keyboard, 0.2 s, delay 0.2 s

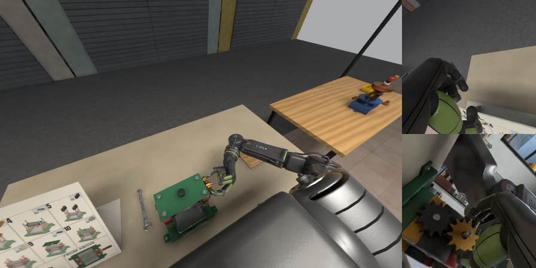R 32 497 202, -89 2 -45, 45 10 -89, 39, tips 15 16 124, 23 71 125, 6 70 125, -10 40 59, -21 39 53. L -478 264 109, 0 100 0, 88 0 -47, 14, tips 17 -26 106, 17 -68 107, 6 -43 74, -10 -40 66, -21 -39 59. Base. Head -28 47. Camera 1423, 0 73 68, 100 0 0

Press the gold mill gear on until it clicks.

R> d4 w2 x15 little 0 1 -1
